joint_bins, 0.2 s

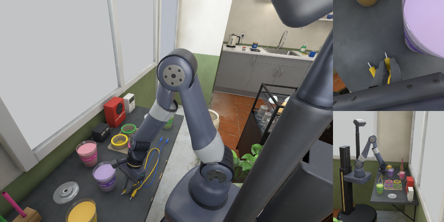R joints -24 33 120 55 28 -117, 324 220 15, 0 41 -91, 100 1 0, 11. Torso joints 503. Base. Camera -34 433 673, 51 -66 -55, -77 -64 5

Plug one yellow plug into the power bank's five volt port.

129 125 128 123 130 133 0 128 128 128 128
